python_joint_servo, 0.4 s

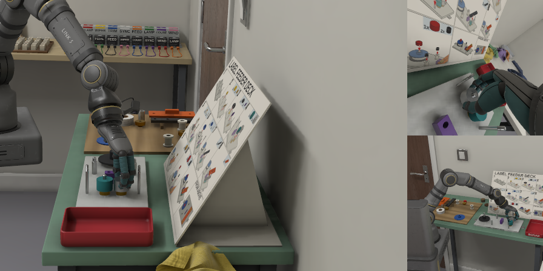R joints 60 32 -4 94 -31 22 48, 278 -495 42, 0 0 -100, 9 -100 0, 28, tips 13 19 105, 20 59 106, 5 59 105. Torso joints 511. Base. Camera -42 -1750 541, 35 89 -29, 93 -35 5
arm.servo_j([1.055, 0.558, -0.063, 1.646, -0.548, 0.381, 0.834])
arm.gripper.move(0.028)
arm.move_thumb(0.013, 0.019, 0.105)
arm.move_index(0.020, 0.059, 0.106)
arm.move_middle(0.005, 0.059, 0.105)
torso.move(0.511)
base.move(0.000, 0.000, 0.000)

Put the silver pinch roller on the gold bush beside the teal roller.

arm.gripper.move(0.047)
arm.move_thumb(0.013, 0.007, 0.105)
arm.move_index(0.020, 0.071, 0.106)
arm.move_middle(0.005, 0.071, 0.105)
